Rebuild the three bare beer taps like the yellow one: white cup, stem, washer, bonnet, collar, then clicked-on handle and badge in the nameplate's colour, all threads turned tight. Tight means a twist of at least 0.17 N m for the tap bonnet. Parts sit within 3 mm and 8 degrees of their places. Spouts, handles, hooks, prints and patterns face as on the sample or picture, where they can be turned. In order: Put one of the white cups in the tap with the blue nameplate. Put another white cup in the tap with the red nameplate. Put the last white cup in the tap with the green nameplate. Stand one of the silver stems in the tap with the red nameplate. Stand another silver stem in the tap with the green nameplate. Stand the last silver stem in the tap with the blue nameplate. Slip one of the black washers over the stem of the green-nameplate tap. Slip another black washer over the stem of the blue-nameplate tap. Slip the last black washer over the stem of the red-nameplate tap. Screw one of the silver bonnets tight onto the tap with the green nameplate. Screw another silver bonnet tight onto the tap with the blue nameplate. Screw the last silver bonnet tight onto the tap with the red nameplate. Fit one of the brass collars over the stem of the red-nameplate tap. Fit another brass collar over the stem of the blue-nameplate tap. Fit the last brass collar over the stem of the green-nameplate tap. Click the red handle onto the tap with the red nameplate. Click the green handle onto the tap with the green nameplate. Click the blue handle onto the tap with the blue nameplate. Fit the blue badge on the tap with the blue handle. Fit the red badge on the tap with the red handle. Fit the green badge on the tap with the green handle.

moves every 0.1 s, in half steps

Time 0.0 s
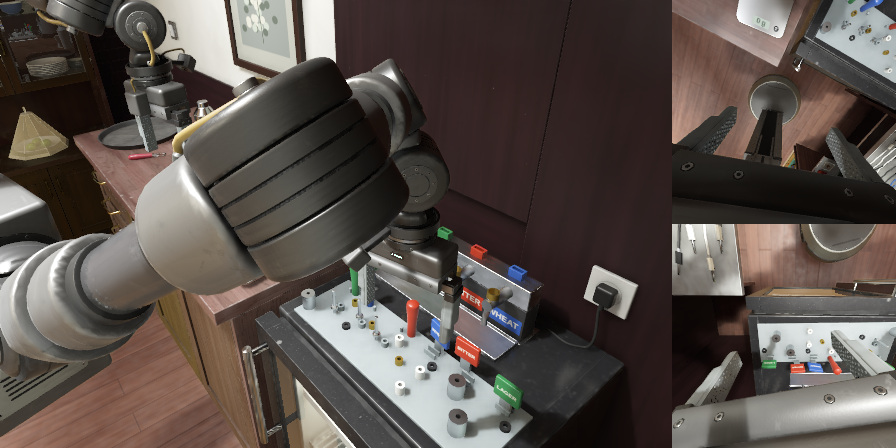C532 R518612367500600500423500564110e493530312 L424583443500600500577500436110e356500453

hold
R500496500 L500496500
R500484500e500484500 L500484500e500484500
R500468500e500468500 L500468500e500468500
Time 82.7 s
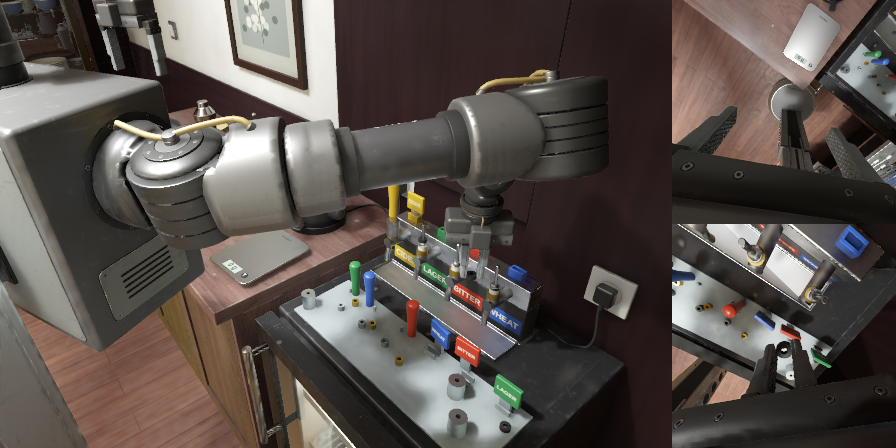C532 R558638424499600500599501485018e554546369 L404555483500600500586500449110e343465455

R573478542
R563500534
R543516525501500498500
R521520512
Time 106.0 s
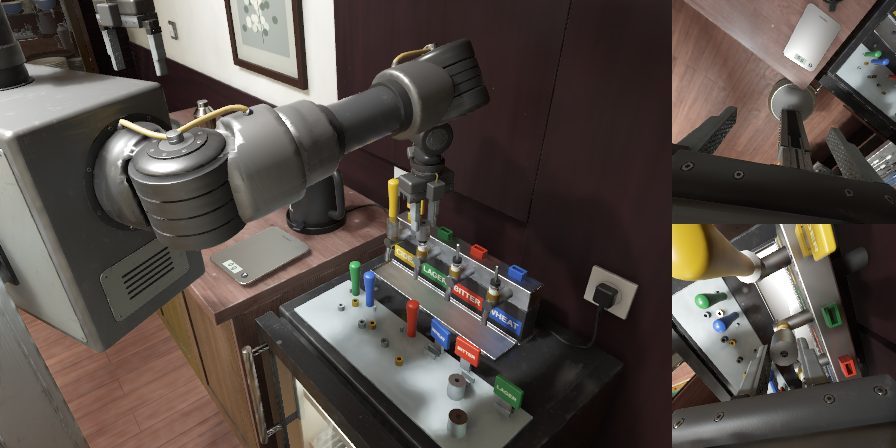C532 R542643472500600500590500543032e536548416 L404555483500600500586500449110e343466455

R500512500
R498510499
R498510499
R500508500
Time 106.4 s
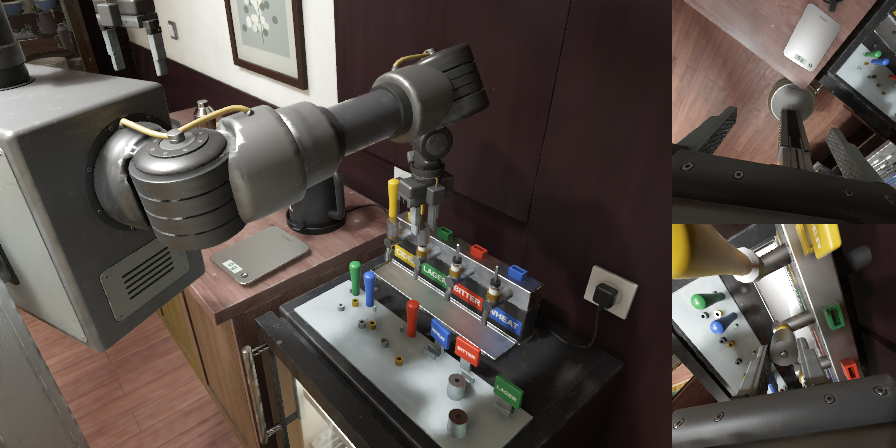C532 R542645472500600500591500542032e536550416 L404555483500600500586500449110e343466455

R500510500
R500510500
R500510500
R500510500
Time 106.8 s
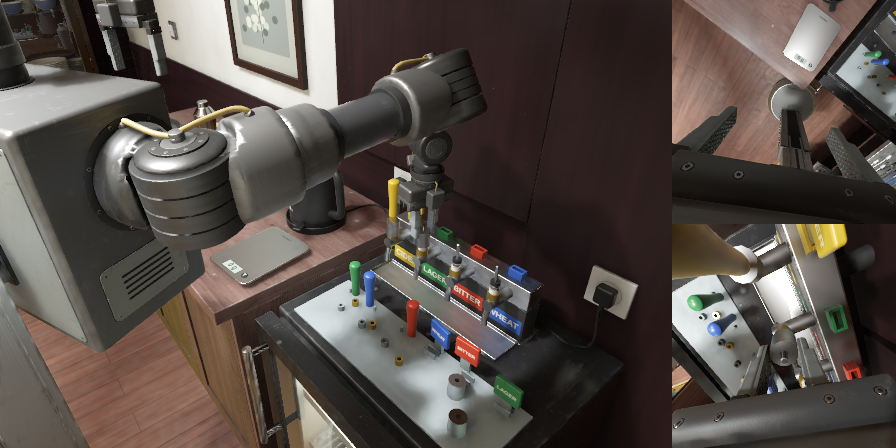C532 R542648472500600500590500543032e536551416 L404555483500600500586500449110e342466455

R500510500
R498508499
R498508499
R500510500
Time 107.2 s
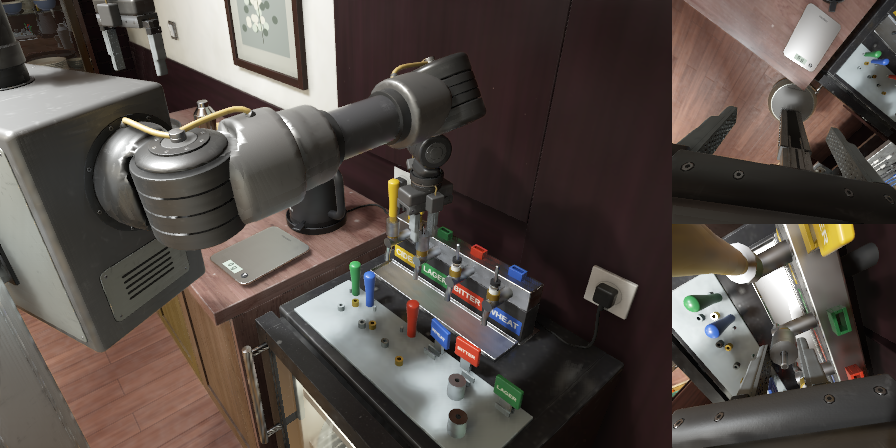C532 R542650472500600500591500543032e535553417 L404555483500600500586500449110e343466455

R500510500
R500510500
hold
hold
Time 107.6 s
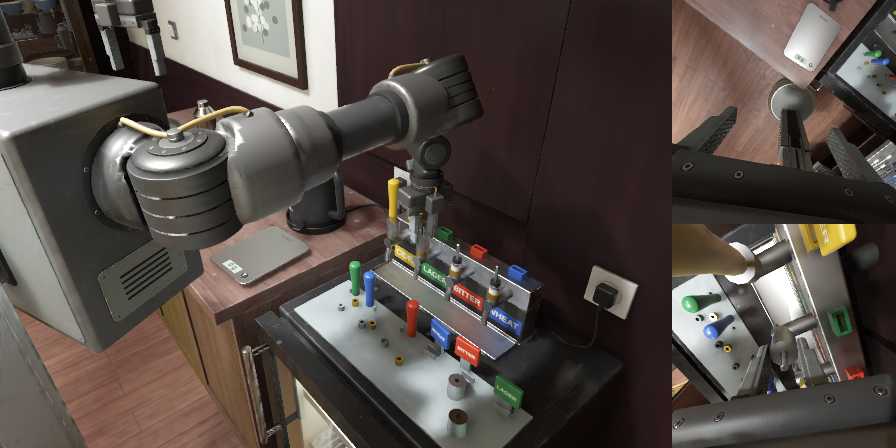C532 R542650472500600500591500542032e535553417 L403555483500600500586500449110e343466455

R502500501
hold
hold
hold
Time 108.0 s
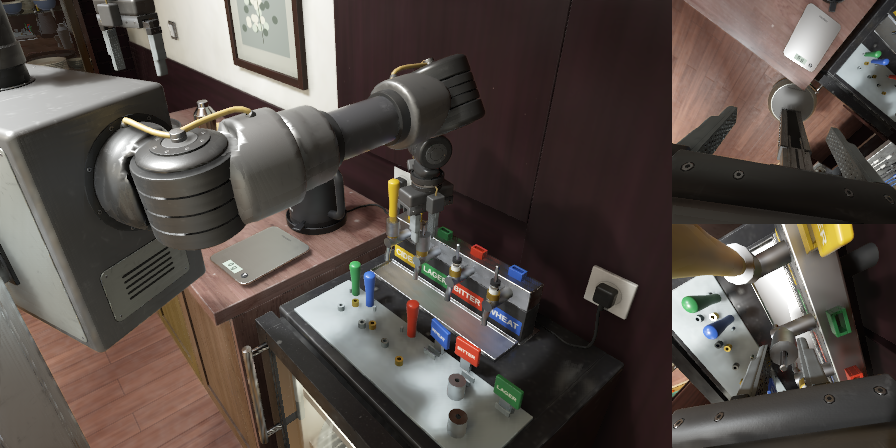C532 R543650472500600500591500542032e535553417 L404555483500600500586500449110e342466455

hold
hold
R498502499500504500500
R498502499500536500500
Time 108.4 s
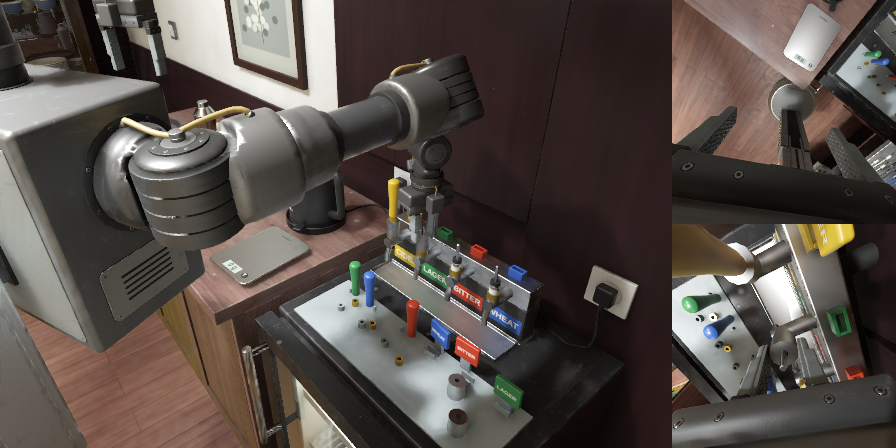C532 R543650472500600500591500542032e535553417 L404555483500600500586500449110e342466455

R498502499500576500500
R499502497500598500500
R500502500499604502500
R500502500501602503500
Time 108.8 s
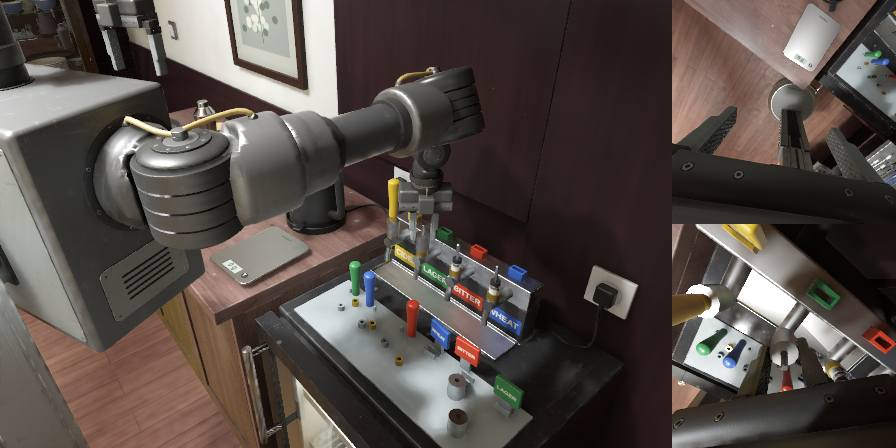C532 R543650472500600500598500481032e536557416 L404555483500600500586500449110e343466455

R498502499500602500500
R498502499500602500500
R500502500500602500500
R499500502502602501500
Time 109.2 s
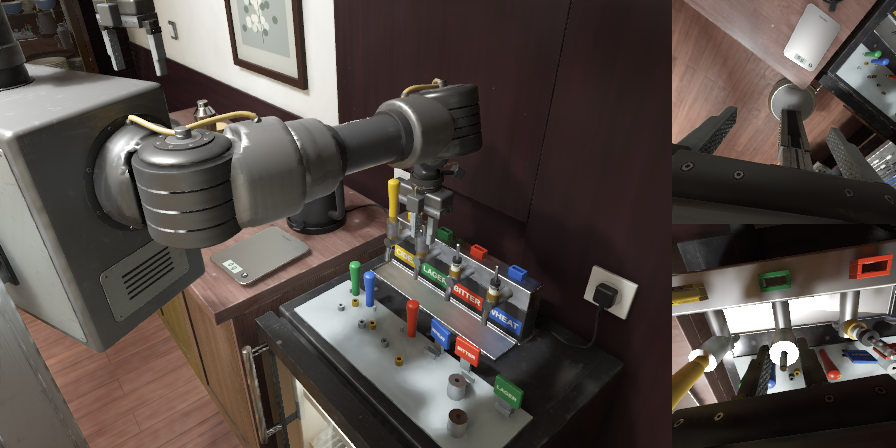C532 R543651472500600500560500420032e537562415 L404555483500600500586500449110e342466455

R499500502500602500500
R499500502500602500500
R499500502502602501500
R499500502502602501500
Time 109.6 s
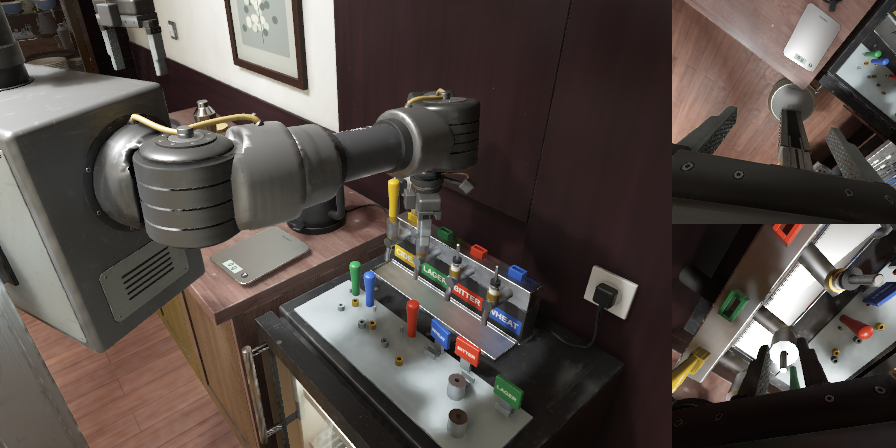C532 R543651471500600500491500400032e537566414 L404555483500600500586500449110e342466455

R499502502500602500500
R498502503500602500500
R498502503500602500500
R498502503500602500500
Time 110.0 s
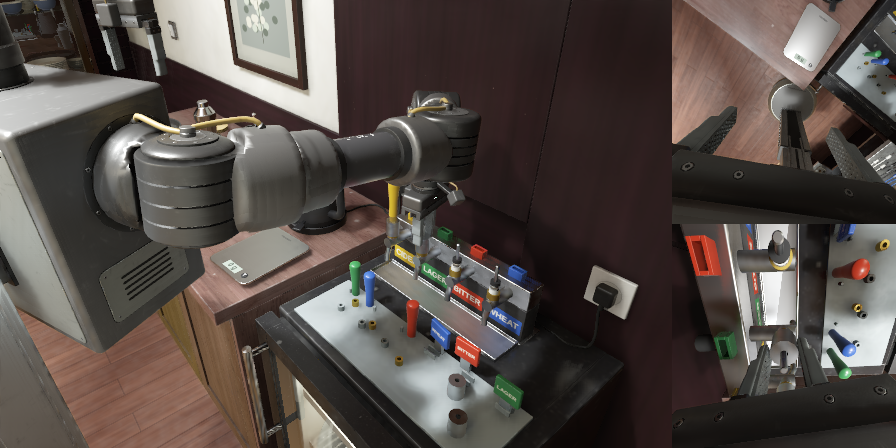C532 R543651471500600500426500433032e536569414 L404555483500600500586500449110e343466455

R500502504500602500500
R500502504500602500500
R501502503500602500500
R501502503500600500500
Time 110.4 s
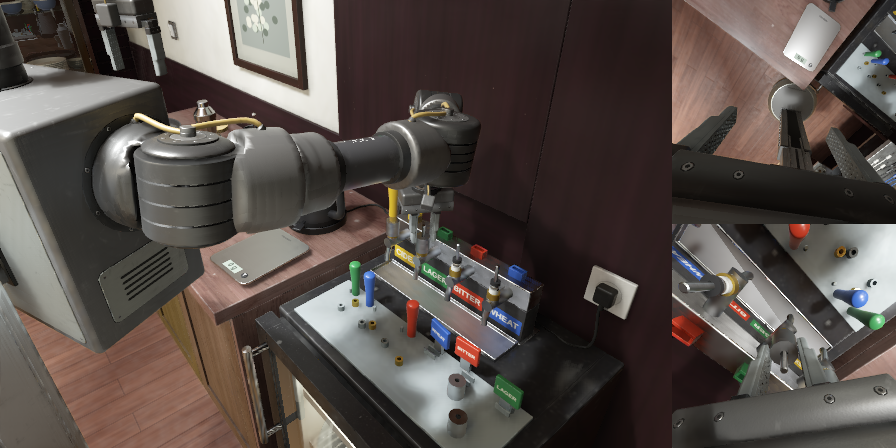C532 R542651471500600500400500500032e536571414 L404555483500600500586500449110e343466455

R501502503500602500500
R500502504500602500500
R501504503500602500500
R501504503500602500500
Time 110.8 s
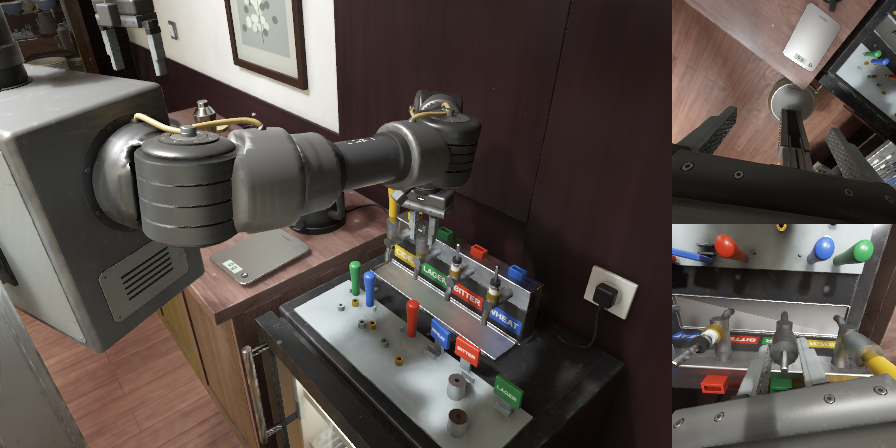C532 R542651471500600500426500567032e536571414 L404555483500600500586500449110e342466455

R501504503500572500500
R501504503500534500500
hold
hold
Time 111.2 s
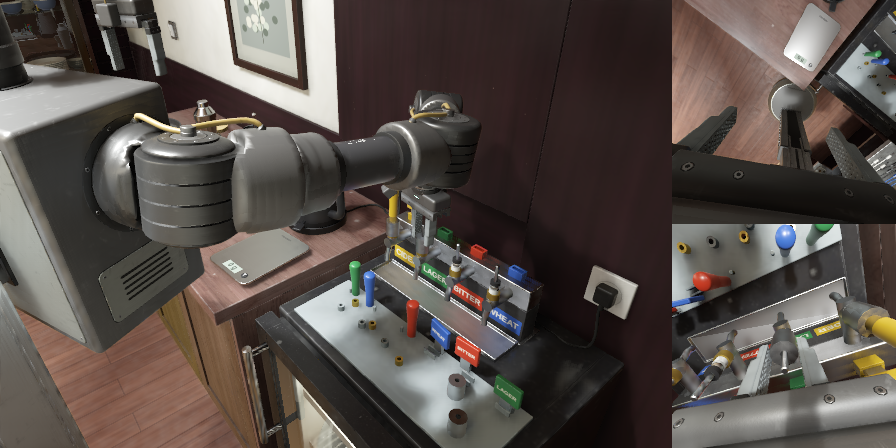C532 R542651471500600500452500588032e536571414 L404555483500600500586500449110e342466455

R502500501500500500500
hold
hold
hold
hold
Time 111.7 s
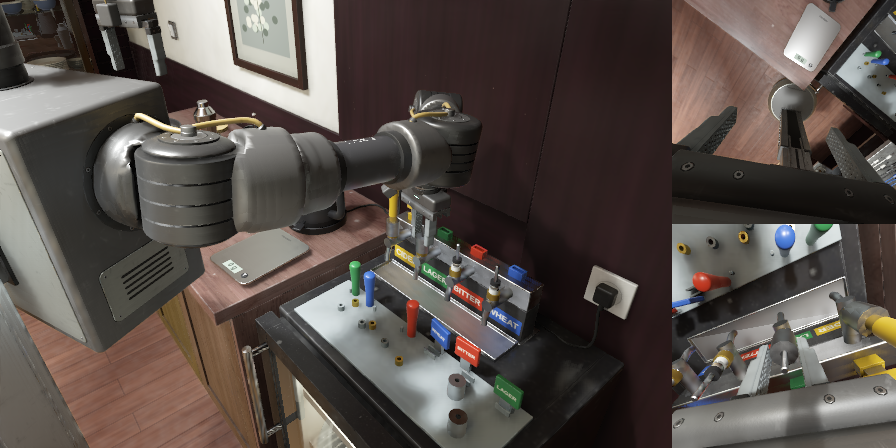C532 R542651471500600500452500588032e536571414 L404555483500600500586500449110e342466455

R500500500500500500500
hold
hold
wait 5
R500500500500500500510
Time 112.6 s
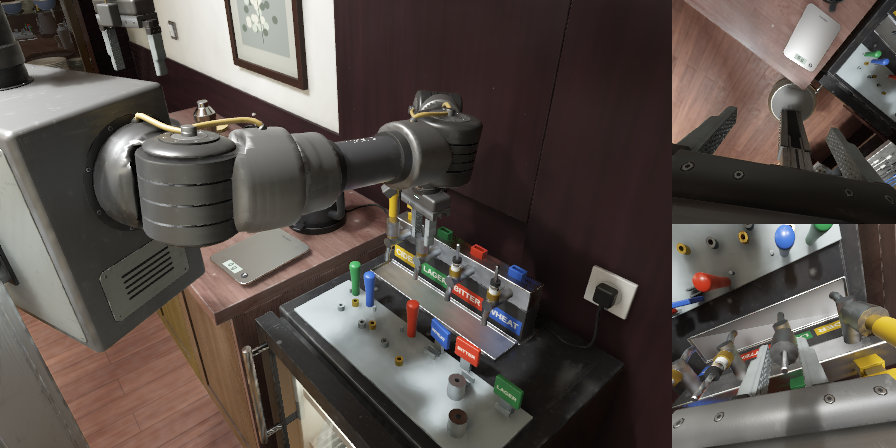C532 R542651471500600500452500588032e536571414 L404555483500600500586500449110e343466455

R500500500500500500508
hold
hold
R500500500500488500500
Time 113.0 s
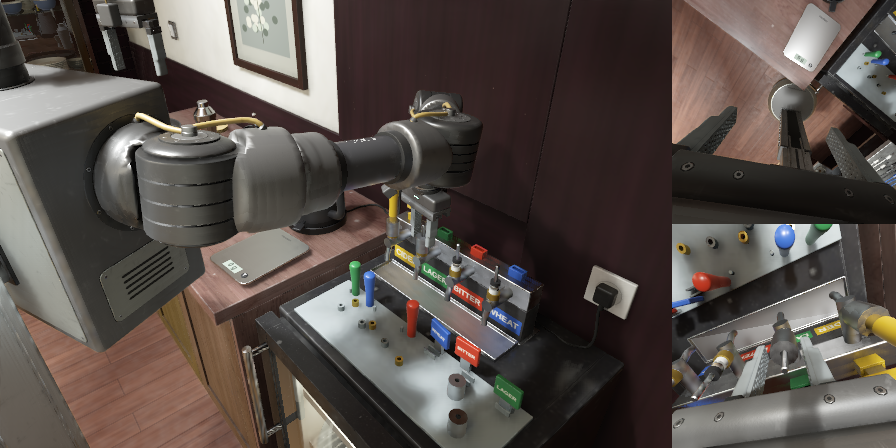C532 R542651471500600500452500588040e536571414 L404555483500600500586500449110e343466455

R499502502500450500500e501472505
R500502504500412500500e500444512
R501500503500394500500e497436512
R501500498500392500500
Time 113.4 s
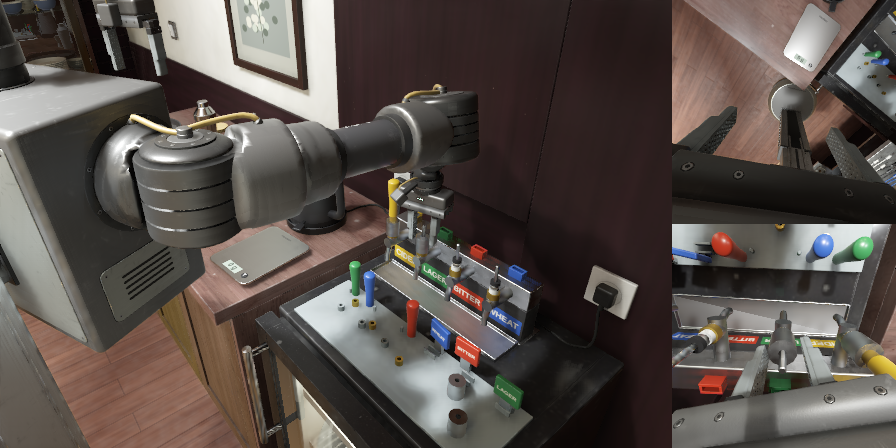C532 R542652472500600500415500552040e536562416 L404555483500600500586500449110e343465455

R499500497500392500500e499468506
R501500498500392500500
R500498500500390500500
R500498500500392500500
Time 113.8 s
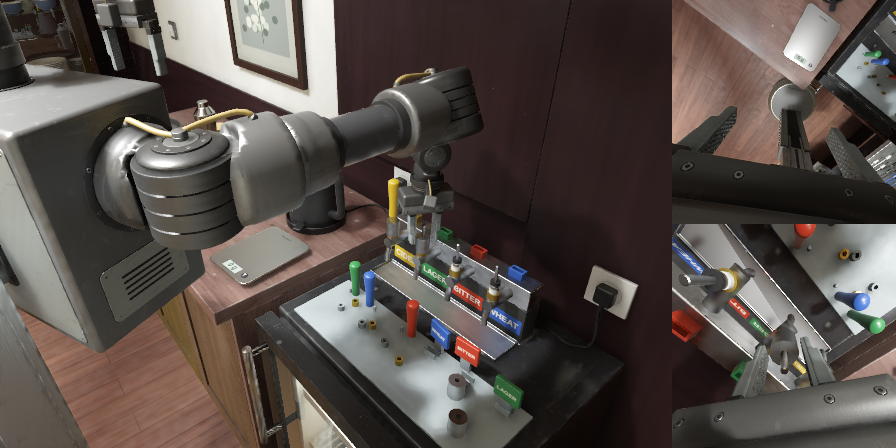C532 R543651472500600500403500476040e536556417 L404555483500600500586500449110e342466455

R500500500500392500500
R500500500501390498500
R500500500503392499500
R498500499500392500500e499492502
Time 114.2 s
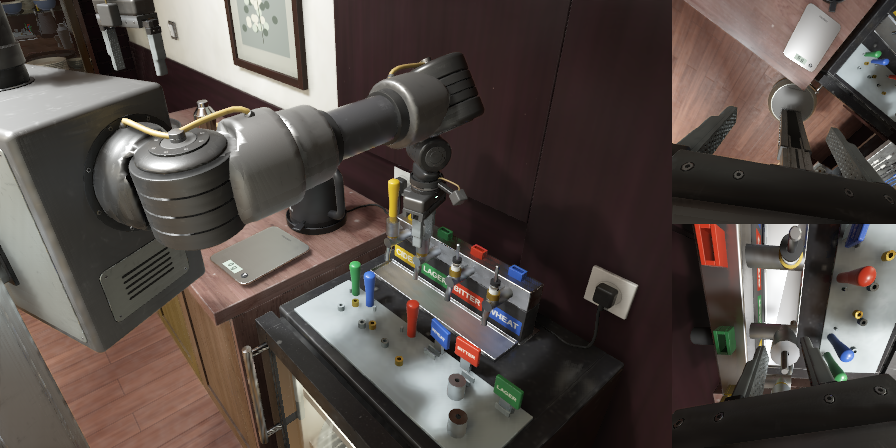C532 R542652472500600500448500415040e535552417 L404555483500600500586500449110e342466455

R500498500500392500500e500502500
R500500500500390500500
R500500500500392500500e502496501
R500500500500392500500e503504499
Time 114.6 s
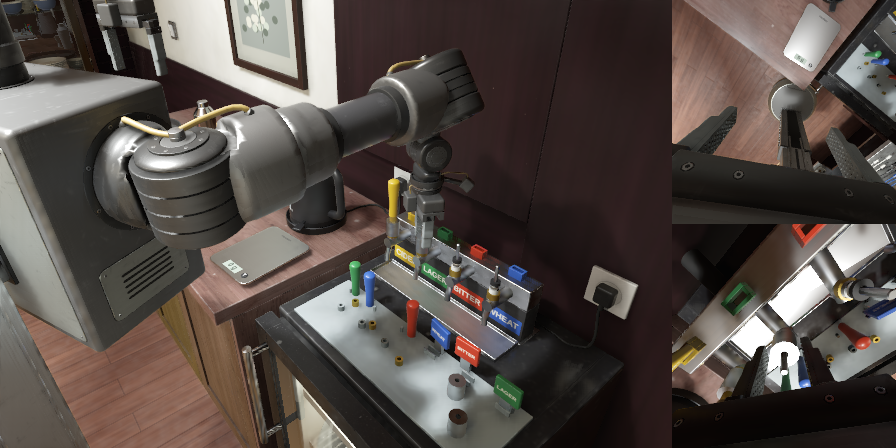C532 R542652472500600500523500403040e535552418 L404555483500600500586500449110e343465455

R500500500500392500500
R500500500500392500500e499500502
R500498500501390498500e502504497
R500500500500392500500
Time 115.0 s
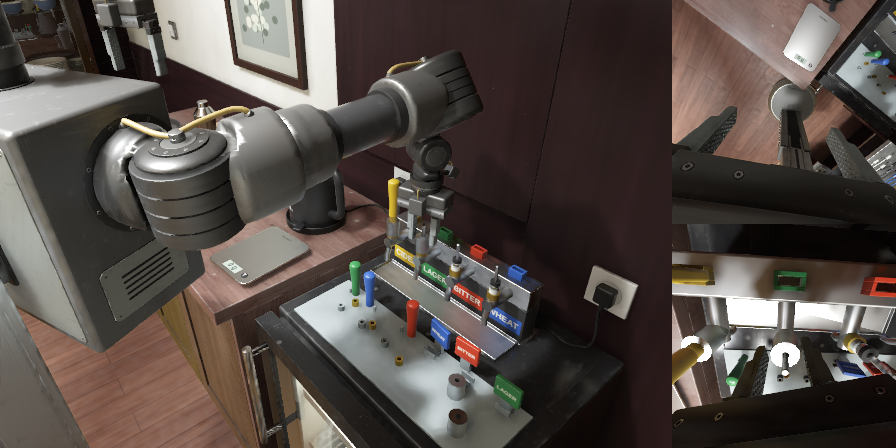C532 R543652472500600500585500448040e535553418 L404555483500600500586500449110e342466455

R500500500500392500500e502498501
R500500500500392500500e503502499
R498500499500390500500e504504498
R500500500500400500500
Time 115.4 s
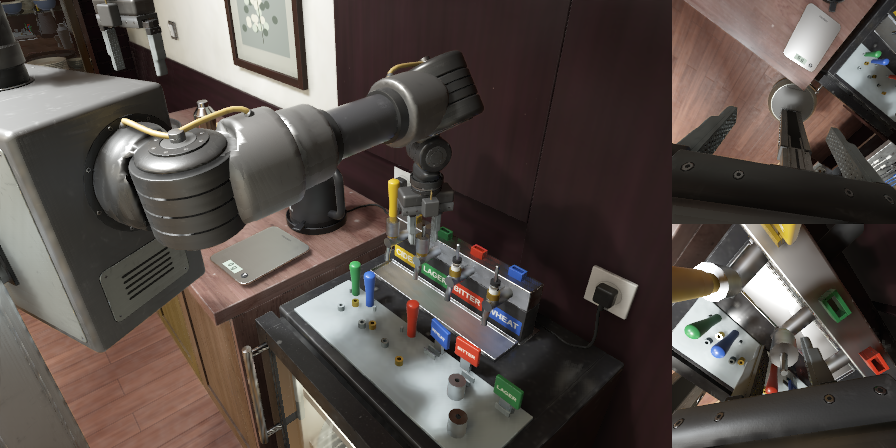C532 R542652472500600500597500524040e535553418 L404555483500600500586500449110e342466455

R500498500500440500500
R500500500500478500500
hold
hold
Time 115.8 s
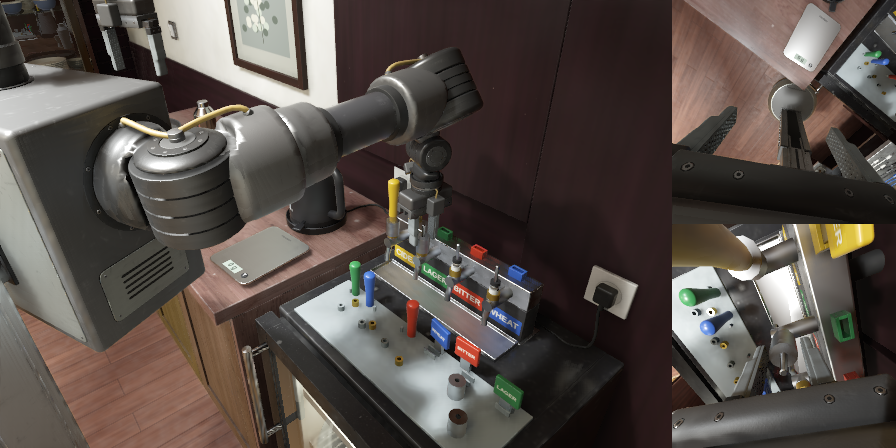C532 R542652472500600500587500549040e534552418 L404555483500600500586500449110e343466455

R500500500500500500488
hold
R500498500500502500500
hold
hold
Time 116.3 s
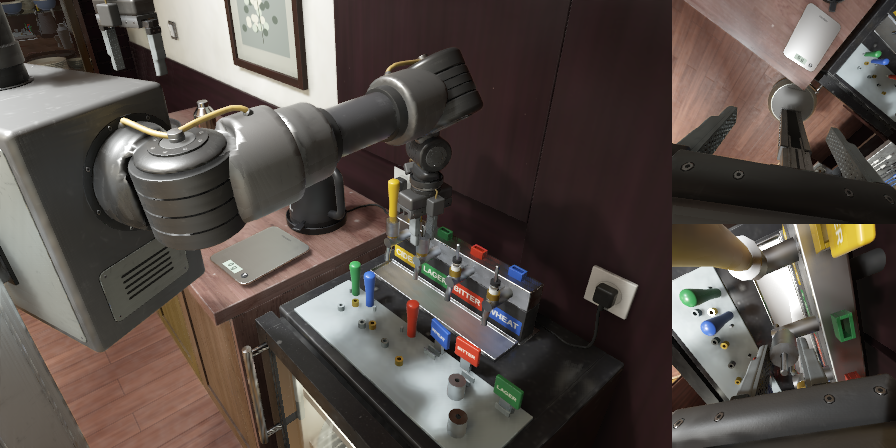C532 R542652472500600500588500548032e534552418 L404555483500600500586500449110e342466455

R500498500500508500500
R500498500500544500500
R500498500500582500500
R500498500500602500500
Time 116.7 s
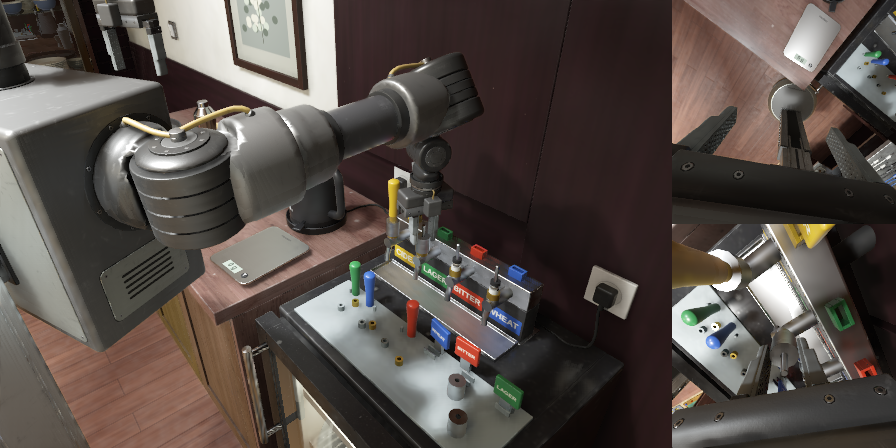C532 R542652472500600500598500520032e535554417 L404555483500600500586500449110e342466455

R500498500500602500500
R500498500500580500500
R500498500500552500500
R500498500500540500500
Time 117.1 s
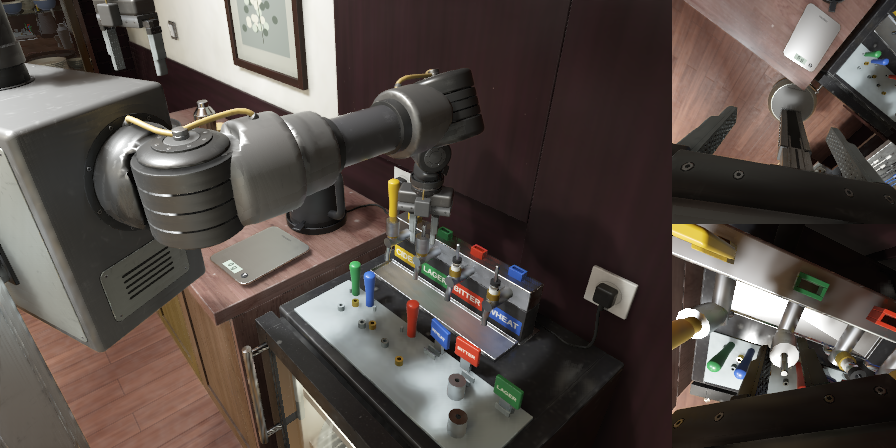C532 R543652472500600500593500463032e536557416 L404555483500600500586500449110e343466455

R500498500500536500500
R498498499500536500500
R498498499500540500500
R498498499500564500500
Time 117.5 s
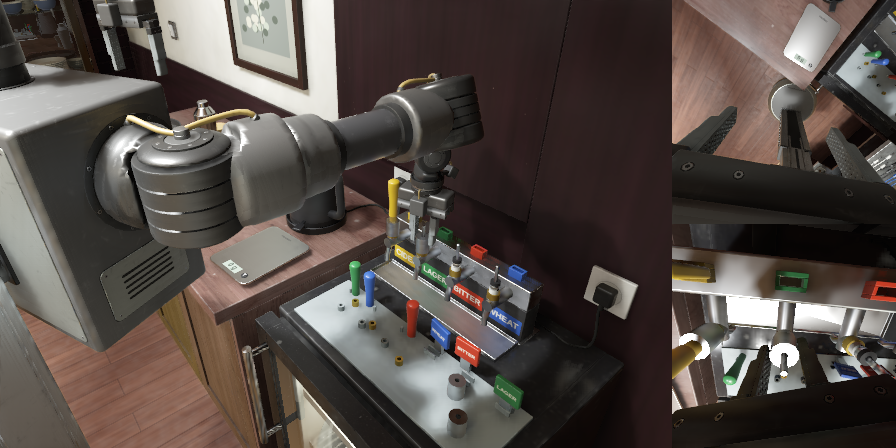C532 R543652472500600500580500439032e536559416 L404555483500600500586500449110e342466455

R498498499500586500500e501506498
R497498501500576500500
R497498501500552500500
R497498501500540500500e500500500
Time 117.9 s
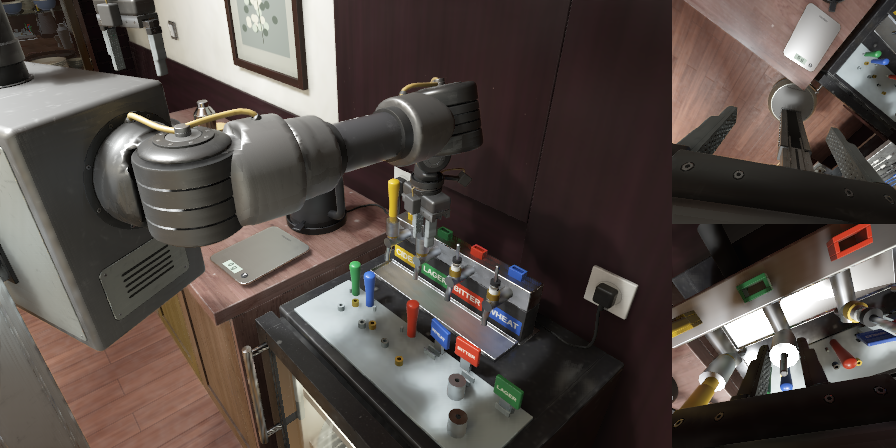C532 R543652472500600500540500408032e536561415 L404555483500600500586500449110e343465455

R497498501500536500500e499488502
R497498501500534500500
R497498501500540500500
R497498501500566500500e501500503
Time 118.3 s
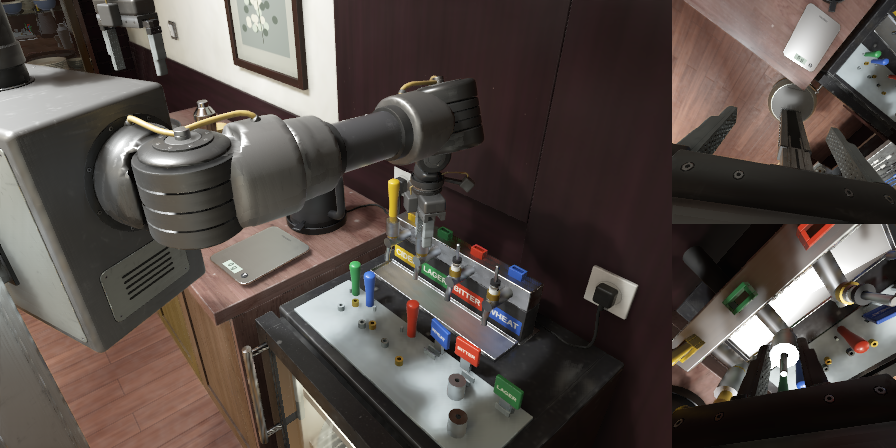C532 R543652471500600500514500401032e536560415 L404555483500600500586500449110e342466455

R497498501500592500500
R496498502500604500500e499502502
R498498503500608500500e498500503
R498498503500608500500e497498501
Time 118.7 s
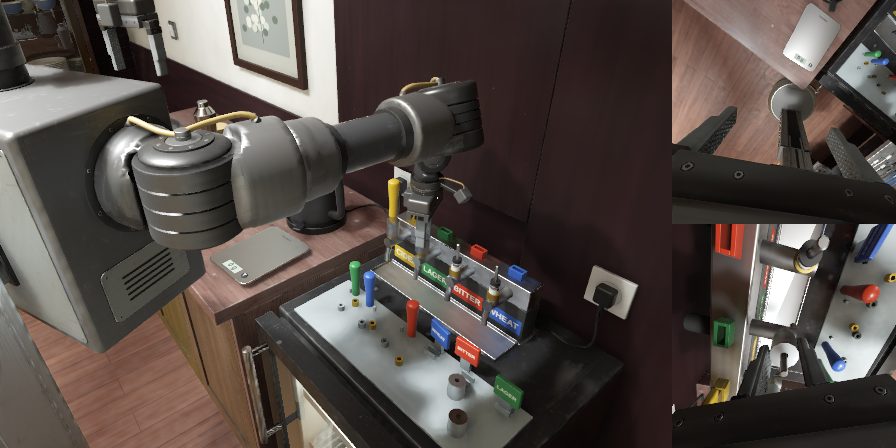C532 R543652471500600500446500416032e536560415 L404555483500600500586500449110e342466455

R498498503500604500500e498496503
R498498503500580500500
R498498503500554500500
R500498504500540500500
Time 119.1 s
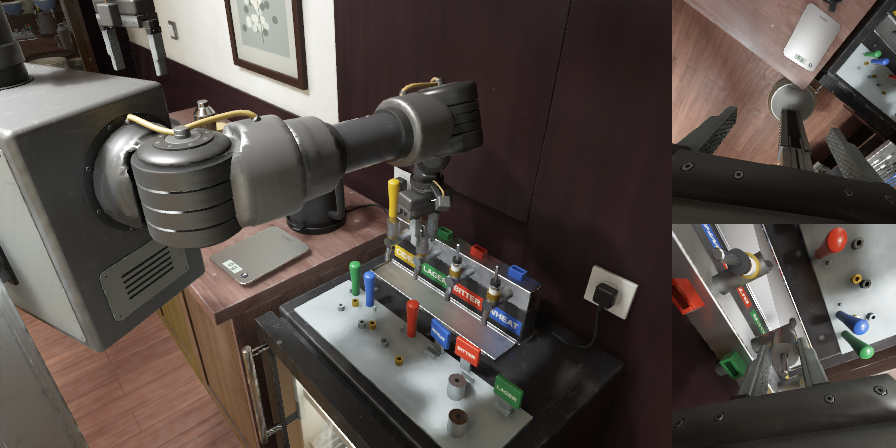C532 R543652471500600500409500460032e536561415 L404555483500600500586500449110e343465455

R500498504500536500500e498500503
R500498504500536500500e496492502
R500498504502540501500
R500498504502566501500e502494501
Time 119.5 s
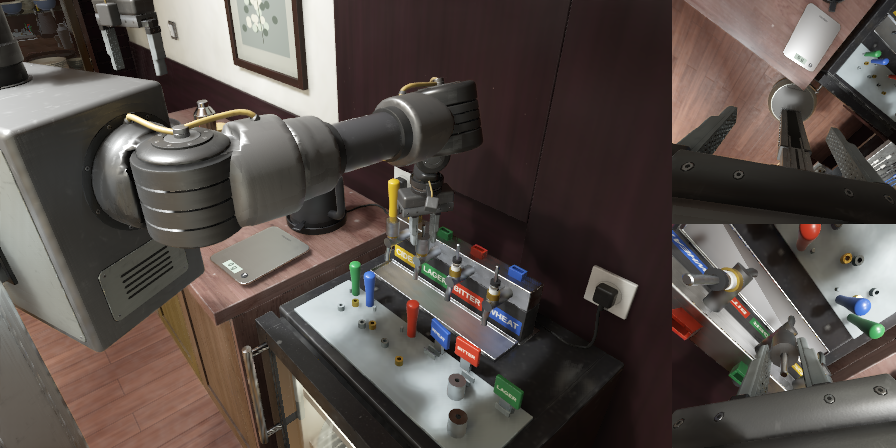C532 R543652471500600500401500486032e536560415 L404554483500600500586500449110e343465455

R500496504500592500500
R500496504502606501500e502496501
R500496504502608501500
R501496505502608501500e503506499
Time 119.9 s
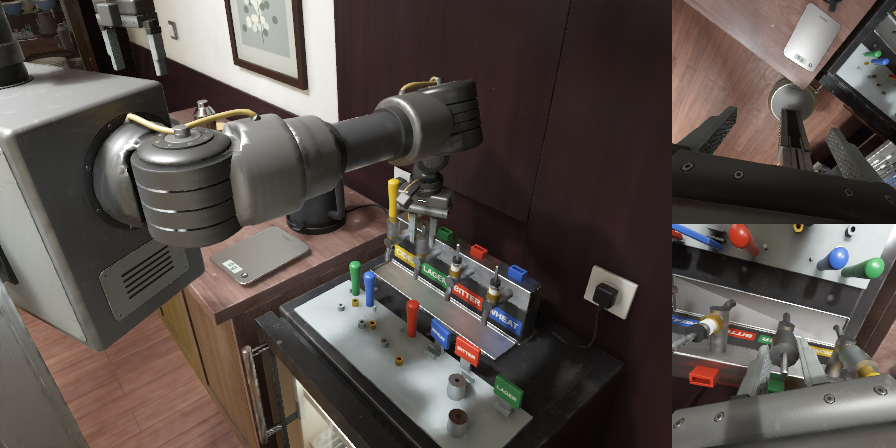C532 R542652471500600499415501553032e536560415 L404555483500600500586500449110e343465455

R501496505502602501500
R501496505502564501500
R502496504502526501500
hold
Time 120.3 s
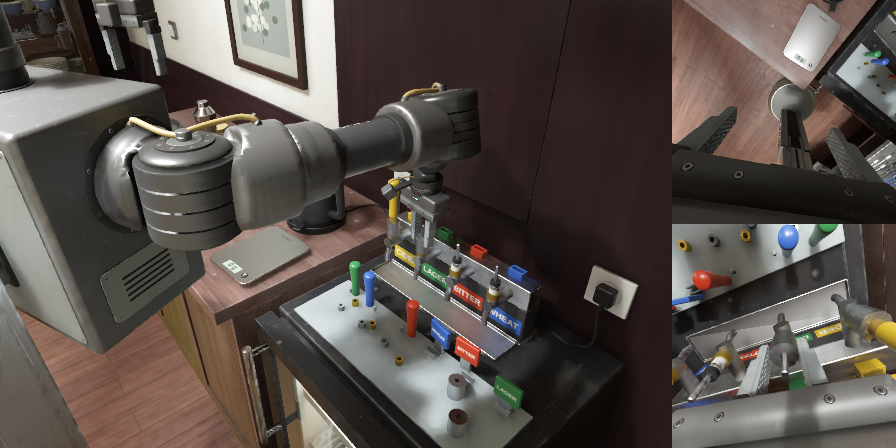C532 R542652471500600499450500587032e536563415 L404554483500600500586500449110e342466455

hold
R500500500500500500500 L500502500
hold
hold
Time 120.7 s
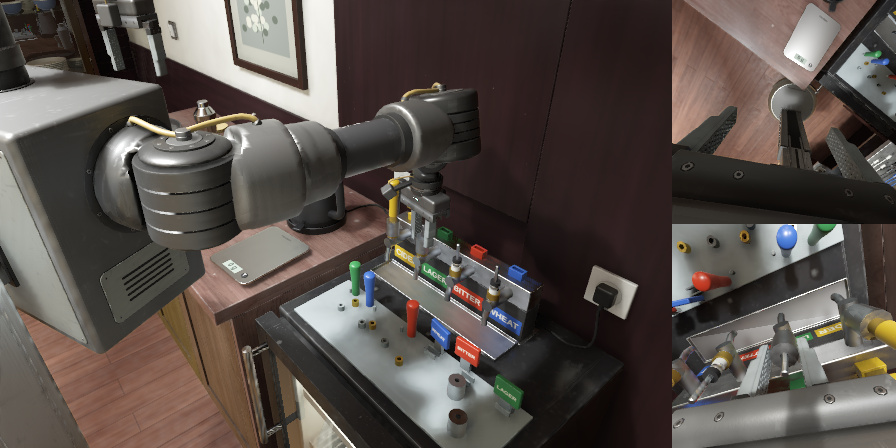C532 R542652471500600499451500587032e537563415 L404555483500600500586500449110e342466455

hold
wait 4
R500500500500500500510
R500500500500500500508
hold
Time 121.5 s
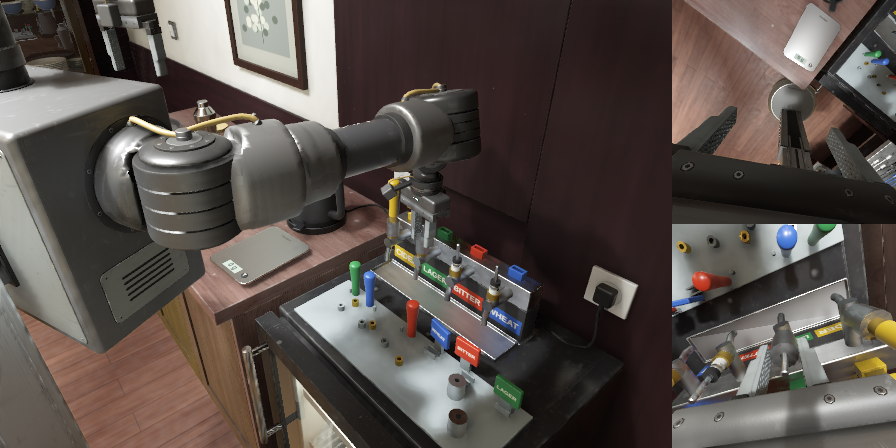C532 R542652471500600499451500587039e537563415 L404555483500600500586500449110e342466455

hold
hold
R500498500500472500500
R501496503502430501500
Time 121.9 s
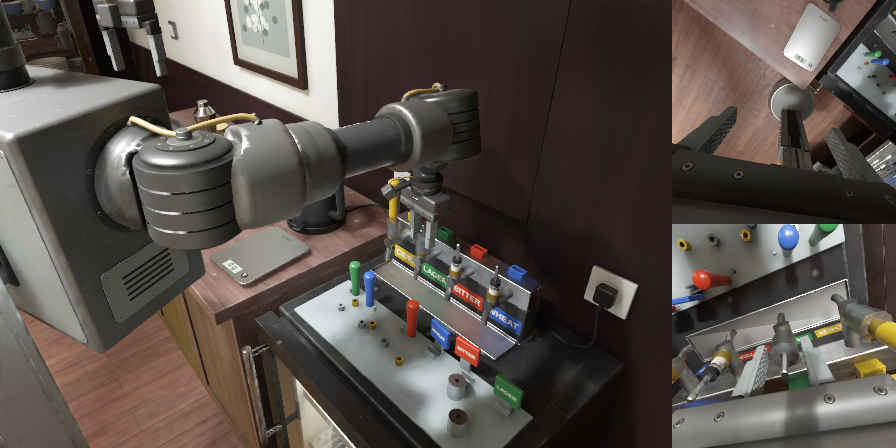C532 R542652471500600499445501584040e537562415 L404555483500600500586500449110e342466455

R502496504502400501500
R501498503501392498500
R499500502501392498500e498472508
R498500499500392500500
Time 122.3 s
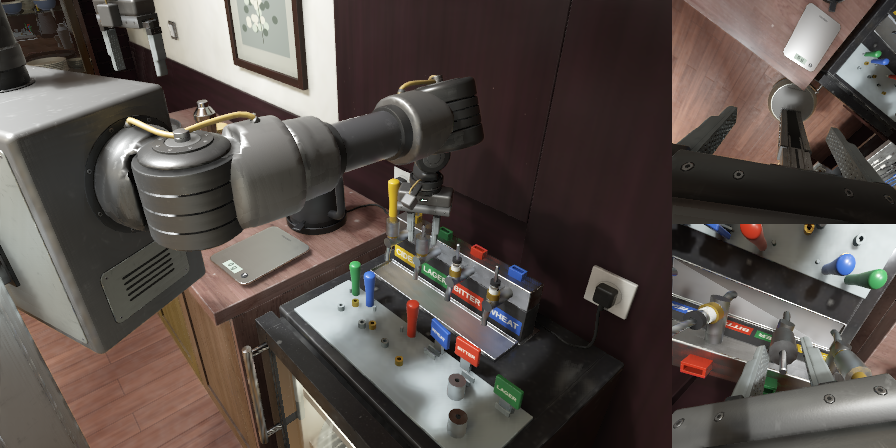C532 R542652472500600500403500524040e536558416 L404555483500600500586500449110e342466455

R500498500500392500500
R500498500500390500500
R500500500500390500500
R500500500500392500500
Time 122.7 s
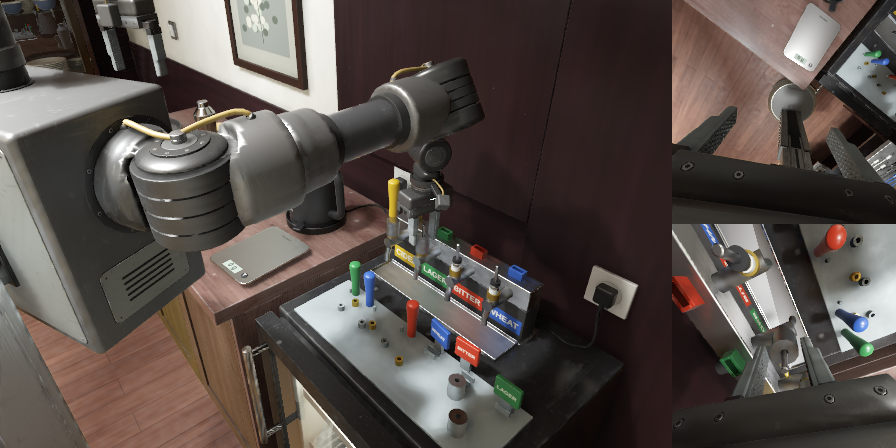C532 R543651472500600500414500448040e535554417 L404555483500600500586500449110e342466455

R500500500500392500500e497486505
R500498500501392498500e501498498
R498500499501392498500
R499500497500392500500e500500500
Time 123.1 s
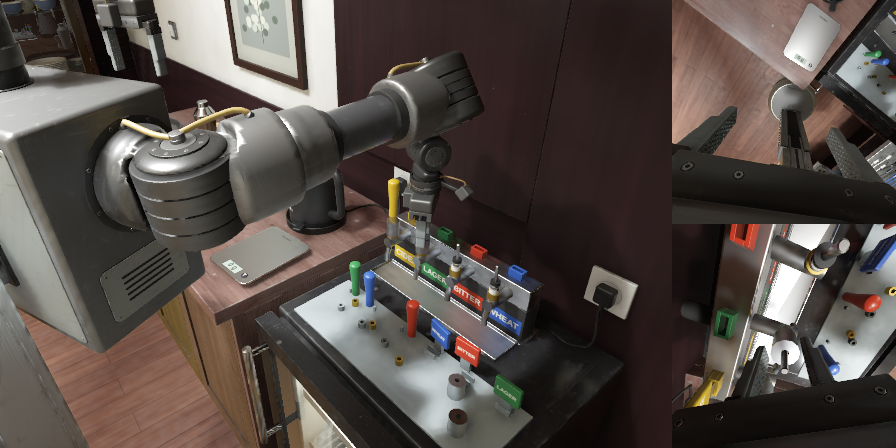C532 R542652472500600500476500403040e535552417 L404555483500600500586500449110e342466455

R500498500500392500500e500500500
R500500500500392500500e500502500
R500500500500392500500e503502499
R500500500500390500500e500504500
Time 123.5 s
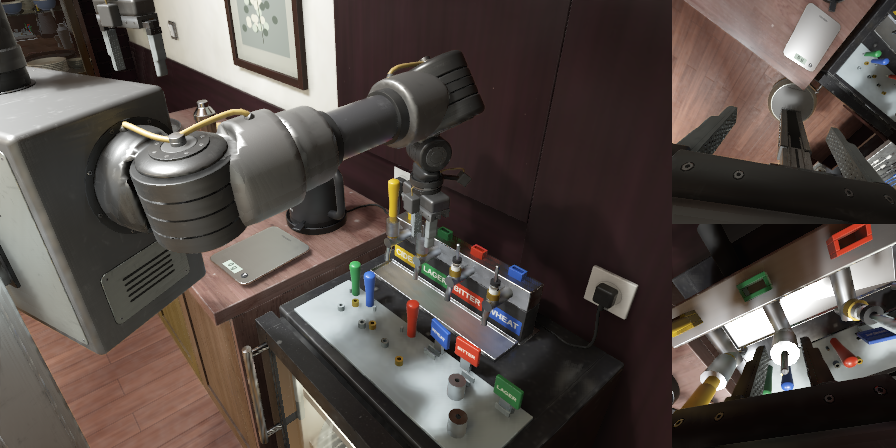C532 R542651472500600500551500414040e535552418 L404555483500600500586500449110e342466454

R500500500500390500500
R500500500500390500500e502498501
R500498500500392500500e503502499
R500500500500392500500e503504499
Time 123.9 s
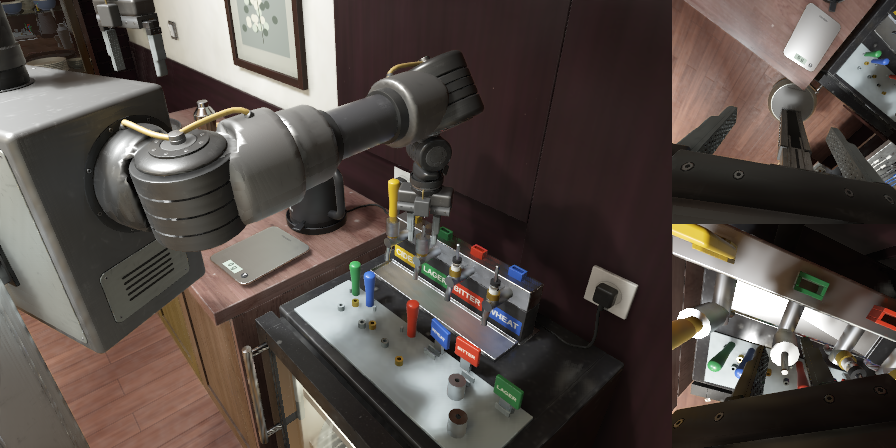C532 R542652472500600500597500476040e535553418 L404555483500600500586500449110e342466455

R500500500500392500500e502496501
R500500500500390500500e503502499
R500498500500418500500
R500500500500460500500
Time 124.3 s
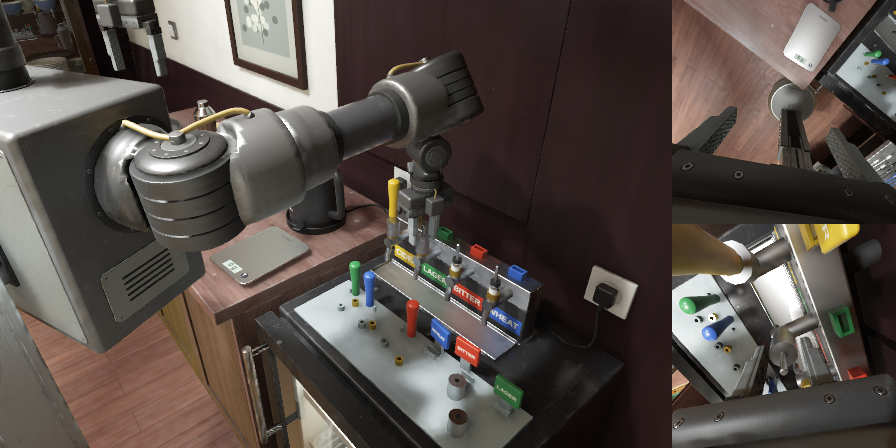C532 R543651472500600500589500546040e535553418 L404555483500600500586500449110e342466455

hold
hold
R500500500500502500488
hold
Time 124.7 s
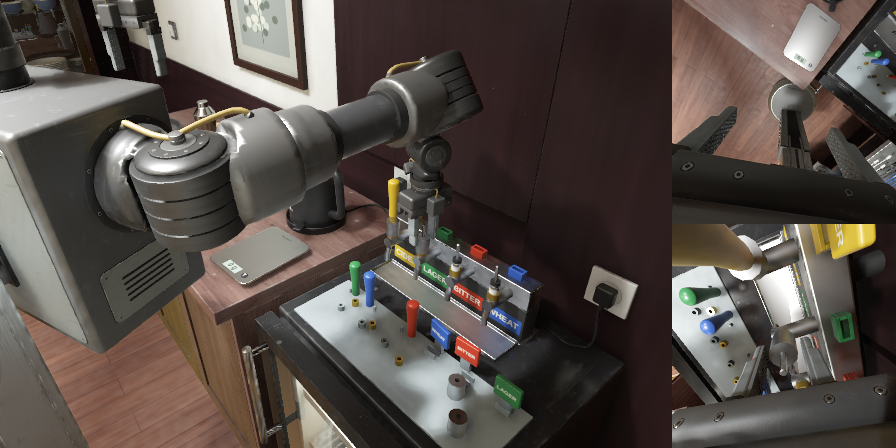C532 R543652472500600500587500550036e535552418 L404555483500600500586500449110e342466455

hold
hold
hold
hold
R500500500500508500500
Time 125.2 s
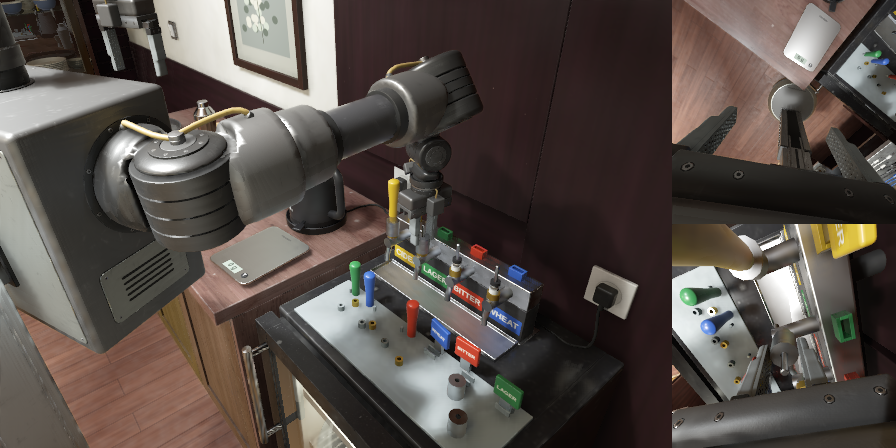C532 R542652472500600500587500549032e534552418 L404555483500600500586500449110e342466455

R500500500500544500500
R500500500500582500500
R500500500500604500500
R500500500500608500500
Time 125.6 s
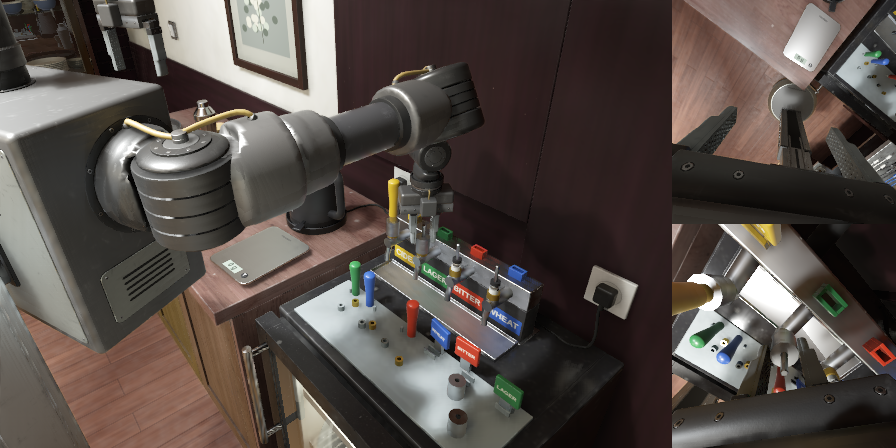C532 R542652472500600500600500492032e535556417 L404555483500600500586500449110e342466455

R500500500500608500500
R500500500500604500500
R498498499500580500500
R498498499500552500500
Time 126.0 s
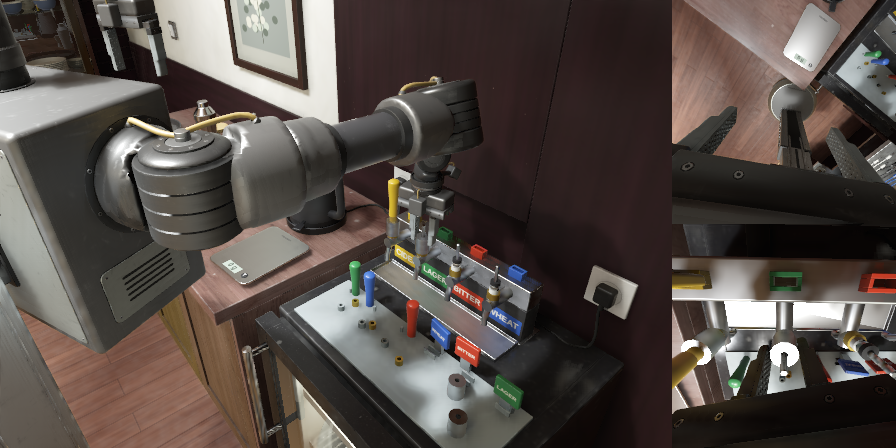C532 R543652472500600500575500433032e536560415 L404555483500600500586500449110e342466455

R497498501500538500500
R497498501500536500500e499496502
R497498501500536500500e498488503
R497498501500540500500
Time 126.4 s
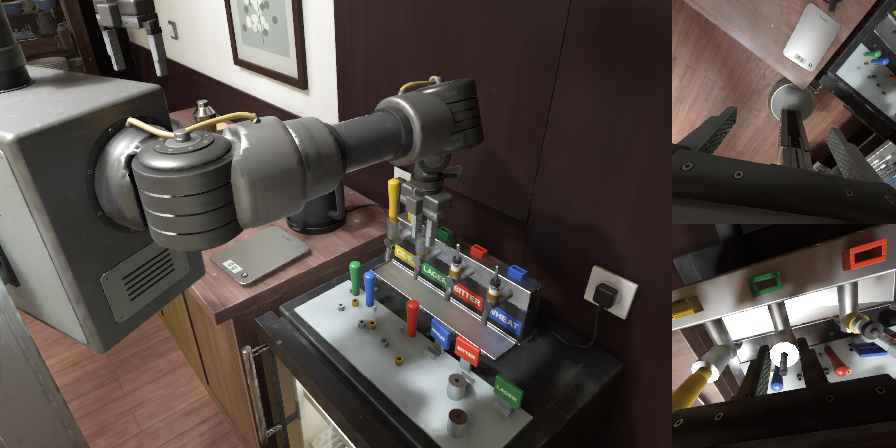C532 R543652472500600500554500416032e536560416 L404555483500600500586500449110e342466455

R497498501500564500500e500496500
R497498501500592500500
R497498501500604500500e500500500
R497498501500602500500
